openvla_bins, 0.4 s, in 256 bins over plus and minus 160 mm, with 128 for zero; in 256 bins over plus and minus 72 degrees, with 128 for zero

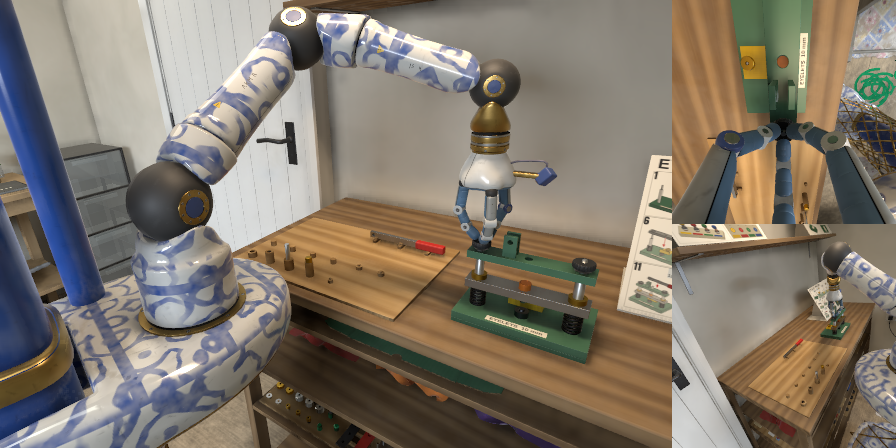R 261 17 711, 7 92 38, -92 21 -33, 10, tips 0 -13 147, 11 6 146, -12 6 146. Base. Camera 464, -6 -92 -38

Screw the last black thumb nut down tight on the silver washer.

128 118 124 126 98 116 27 128 128 128 128 128 128 129 129 128 128 128 128
